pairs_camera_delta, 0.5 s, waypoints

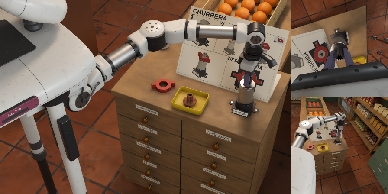R 397 -64 1754, 4 71 70, -50 62 -60, 26. Camera 2099, -4 -71 -70

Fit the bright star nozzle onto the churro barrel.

position x=+0 y=+3 z=+3 rotation rx=-0.1 ry=+0.2 rz=-0.2 grip=+20
